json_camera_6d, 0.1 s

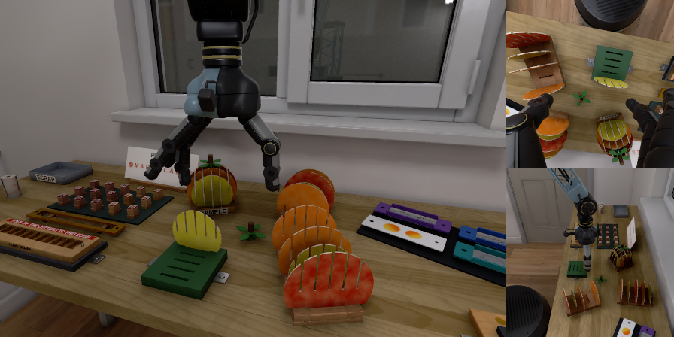R -44 13 483, 1 94 33, -98 -5 18, 132, tips 0 -78 176, 30 123 159, 0 77 178, -30 124 158. Camera 344, 0 -94 -34
{"arm": {"position": [-0.044, 0.013, 0.483], "rotation": [-0.185, 0.327, -0.927, -0.983, -0.053, 0.178], "gripper": 0.132, "thumb": [0.000, -0.078, 0.176], "index": [0.030, 0.123, 0.159], "middle": [0.000, 0.077, 0.178], "ring": [-0.030, 0.124, 0.158]}}

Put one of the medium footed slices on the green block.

{"arm": {"position": [0.014, 0.013, 0.482], "rotation": [-0.081, 0.332, -0.940, -0.997, -0.029, 0.076], "gripper": 0.135, "thumb": [0.000, -0.081, 0.176], "index": [0.030, 0.125, 0.157], "middle": [0.000, 0.079, 0.178], "ring": [-0.030, 0.124, 0.157]}}
